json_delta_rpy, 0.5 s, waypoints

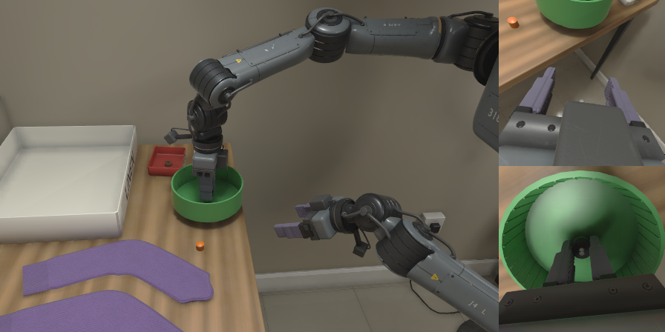R 644 -231 49, 0 1 -100, -28 -96 -1, 25. L 472 -95 56, 55 -62 -57, -75 -67 0, 75. Base. Camera 716 547 649, -18 -81 -56, -98 18 5

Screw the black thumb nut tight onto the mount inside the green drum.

{"right": {"position": {"x": -2.4, "y": 0.4, "z": -5.2}, "rotation": {"roll": 0.1, "pitch": 0.7, "yaw": -58.7}, "grip": 0.00}, "left": {"position": {"x": -0.8, "y": 0.5, "z": 0.2}, "rotation": {"roll": -0.2, "pitch": -0.6, "yaw": 0.5}}, "base": {"forward": 0.1, "left": 0.5, "turn_left": 0.0}}
